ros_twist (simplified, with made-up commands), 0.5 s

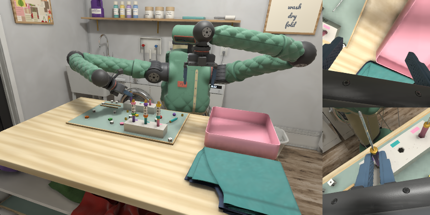R 426 -363 962, -60 56 -57, 67 74 3, 12. L 642 -6 1104, 0 0 -100, 0 100 0, 110. Camera 1542 -135 1322, -93 -3 -36, -5 100 3

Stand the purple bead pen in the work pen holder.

right_twist: {linear: {x: -0.001, y: 0.000, z: -0.053}, angular: {x: 0.00, y: 0.00, z: 0.00}}
right_gripper: {position: 0.008}
left_twist: {linear: {x: 0.000, y: 0.000, z: 0.000}, angular: {x: 0.00, y: 0.00, z: 0.00}}
left_gripper: {position: 0.110}
